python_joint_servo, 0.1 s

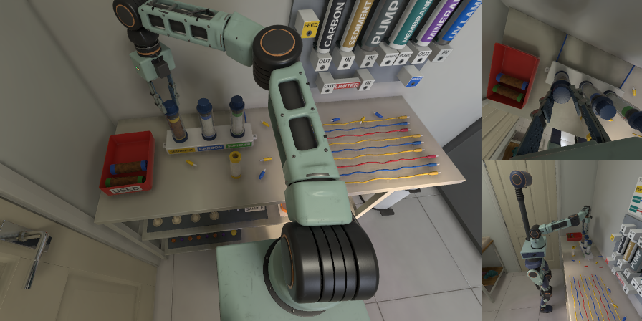R joints 5 75 85 65 -74 92 -157, 582 290 225, 0 0 -100, 61 -80 0, 38. Torso joints 440. Base. Head -8 57. Camera -10 125 743, 54 -7 -84, -13 -99 0
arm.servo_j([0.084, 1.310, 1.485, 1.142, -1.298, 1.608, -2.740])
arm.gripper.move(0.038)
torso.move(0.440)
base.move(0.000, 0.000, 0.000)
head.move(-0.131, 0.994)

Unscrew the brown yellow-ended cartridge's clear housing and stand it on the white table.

arm.servo_j([0.083, 1.308, 1.482, 1.143, -1.294, 1.606, -2.730])
arm.gripper.move(0.050)
